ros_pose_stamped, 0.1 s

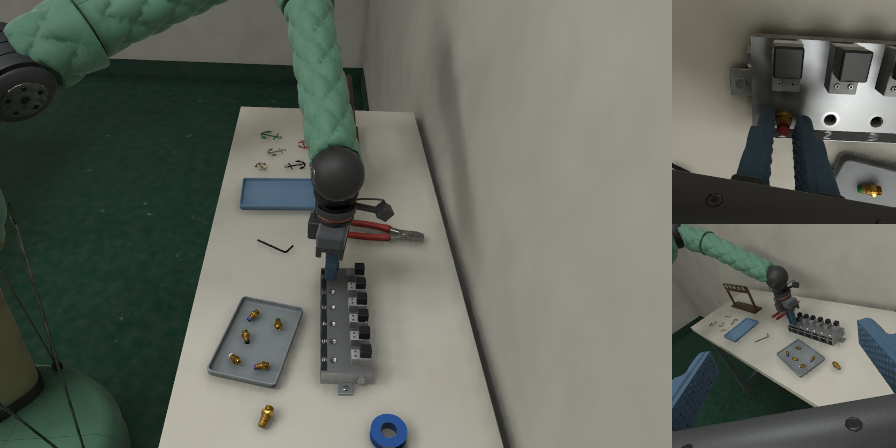R 648 -91 1227, -5 98 -19, 100 3 -9, 110. L 574 538 849, 1 0 -100, 57 -82 0, 16. Camera 1085 -32 1563, -52 58 -62, 72 69 5
right_pose: {position: {x: 0.6484, y: -0.0914, z: 1.2268}, orientation: {x: -0.556, y: -0.534, z: -0.417, w: 0.481}}
right_gripper: {position: 0.1100}
left_pose: {position: {x: 0.5736, y: 0.5381, z: 0.8487}, orientation: {x: 0.954, y: 0.301, z: 0.002, w: 0.002}}
left_gripper: {position: 0.0158}

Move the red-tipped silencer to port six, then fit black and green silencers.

right_pose: {position: {x: 0.6484, y: -0.0917, z: 1.2270}, orientation: {x: -0.556, y: -0.534, z: -0.418, w: 0.481}}
left_pose: {position: {x: 0.5733, y: 0.5381, z: 0.8488}, orientation: {x: 0.997, y: 0.083, z: 0.000, w: -0.002}}
